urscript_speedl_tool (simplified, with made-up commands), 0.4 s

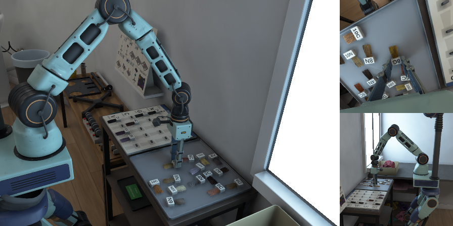R 62 727 951, 0 100 0, -33 0 95, 31. Base. Camera 760, 3 48 88, 100 -5 0

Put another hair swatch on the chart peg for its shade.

speedl(in_tool([-0.001, 0.047, -0.078, 0.00, 0.00, -0.02]), a=5)
rq_move(255)
set_base([0.000, 0.000, 0.000])
